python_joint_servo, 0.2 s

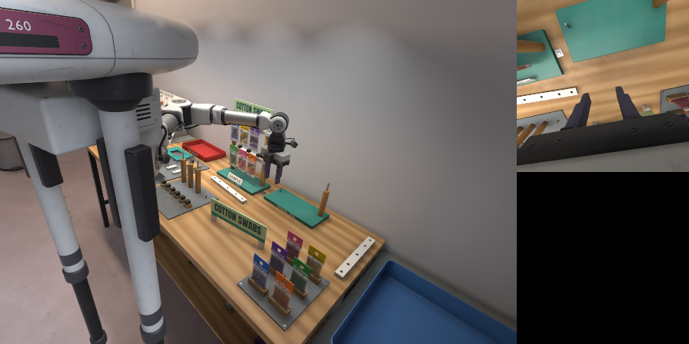R joints -32 92 88 106 87 91 124, 696 -178 944, 0 -1 -100, -31 -95 1, 46. Torso joints 658. Base. Camera -124 -494 1404, 81 37 -45, 46 -88 10
arm.servo_j([-0.560, 1.610, 1.528, 1.855, 1.523, 1.591, 2.159])
arm.gripper.move(0.046)
torso.move(0.658)
base.move(0.000, 0.000, 0.000)

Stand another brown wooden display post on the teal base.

arm.servo_j([-0.719, 1.621, 1.507, 1.955, 1.496, 1.605, 2.216])
torso.move(0.657)
